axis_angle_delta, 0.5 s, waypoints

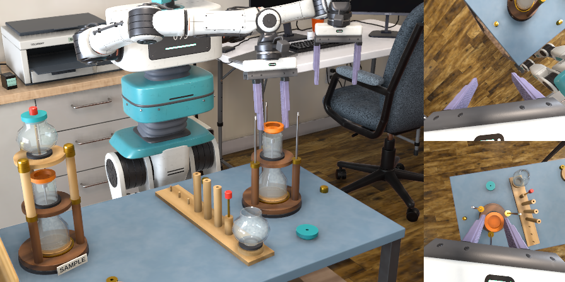R 541 61 230, 25 -8 -96, -31 -95 0, 54. L 400 380 258, 0 1 -100, -55 -83 0, 100. Base. Camera 1709 -756 779, -81 44 -39, 49 87 -2

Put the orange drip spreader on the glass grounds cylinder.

right position: 0.0 0.0 -0.6; rotation: 0.85 0.52 0.03 0.8; gripper: 4.5
left position: 0.0 0.0 0.0; rotation: -0.89 -0.37 0.28 0.2
base: 0.0 0.0 0.0
